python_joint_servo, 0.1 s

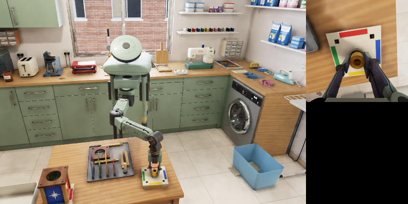R joints 9 95 -92 63 95 -91 55, 826 252 818, 0 0 -100, 1 100 0, 36. Torso joints 604. Base. Camera 1873 257 1803, -90 -2 -43, -3 100 2
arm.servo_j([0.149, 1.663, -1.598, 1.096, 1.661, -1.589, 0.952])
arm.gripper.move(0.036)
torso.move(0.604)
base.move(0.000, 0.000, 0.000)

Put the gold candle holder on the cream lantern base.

arm.servo_j([0.167, 1.664, -1.597, 1.134, 1.650, -1.572, 0.973])
arm.gripper.move(0.001)
